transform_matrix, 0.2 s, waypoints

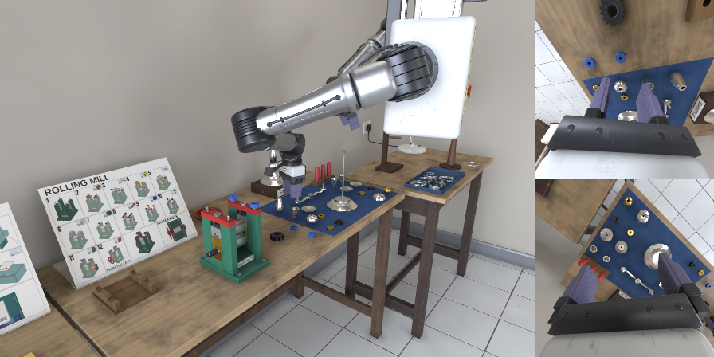R 327 -422 320, -31 -21 -93, -57 82 0, 94. L 411 -7 147, 0 0 -100, 80 -59 0, 42. Base. Camera -94 1131 625, 44 -84 -32, -89 -46 -2
right matrix: -0.759 -0.573 -0.308 0.327 -0.532 0.819 -0.214 -0.422 0.375 0.001 -0.927 0.320; gripper: 0.094
left matrix: 0.595 0.804 -0.004 0.411 0.804 -0.595 0.003 -0.007 0.000 -0.005 -1.000 0.147; gripper: 0.042
base: 0.000 0.000 0.000

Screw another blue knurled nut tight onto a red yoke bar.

left matrix: 0.469 0.883 0.002 0.407 0.883 -0.469 -0.004 -0.005 -0.002 0.004 -1.000 0.114
